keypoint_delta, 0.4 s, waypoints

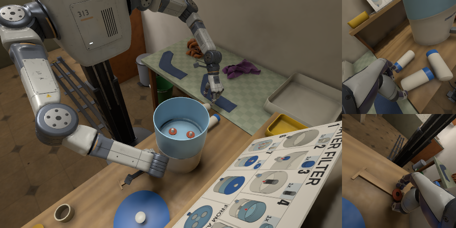R -128 760 346, 0 100 0, -55 0 84, 46, tips 15 16 125, 24 77 125, 6 77 126, -10 40 66, -21 39 60. L 194 698 710, -18 98 -7, -35 0 94, 39, tips 15 -10 124, 15 -84 125, 6 -43 75, -10 -40 66, -21 -39 60. Base. Camera 781, -2 75 66, 100 2 0

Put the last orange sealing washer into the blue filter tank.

R500500500493500510506500490t500506500i500495500m500494500r500500500l500500499 L500500500498500504502500496t500500500i500500500m500500500r500500500l501500500 B500500500
